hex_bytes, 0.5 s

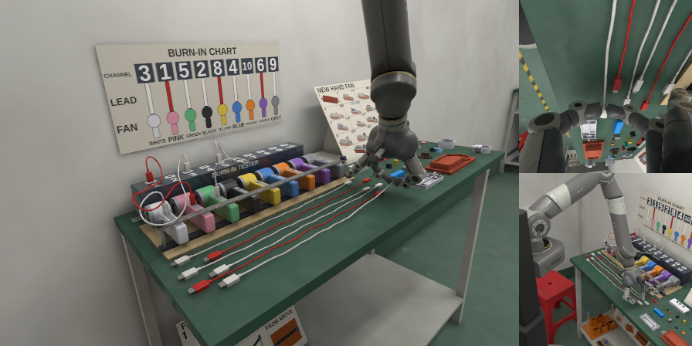R 329 307 739, 19 93 30, -65 -11 75, 5, tips 0 -17 158, 30 113 167, 0 11 160, -30 109 169. Base. Camera 341, -2 33 94, 100 7 0

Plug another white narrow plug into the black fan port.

6998514C96F28569F4FFF80080D7FB8007C28308007DF7F28007A982B800800800
